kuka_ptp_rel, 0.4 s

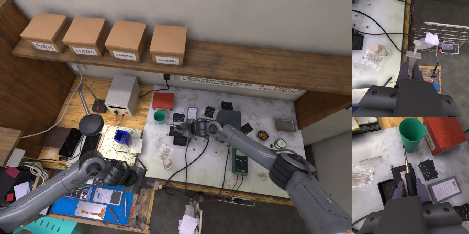R joints 36 23 -69 62 -28 -19 24, 542 -74 857, 36 40 -84, 90 -39 20, 32. L joints 26 47 -65 111 -62 -18 20, 264 104 958, -17 -47 -87, -94 35 0, 16. Torso joints 638. Base. Head -6 66. Camera 219 -6 1748, 41 -4 -91, -10 -99 0

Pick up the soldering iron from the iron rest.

R: PTP_REL {A1 -0.03, A2 0.20, A3 0.04, A4 0.28, A5 -0.08, A6 -0.08, A7 0.06}
R: GRIP(0.0)
L: GRIP(9.2)
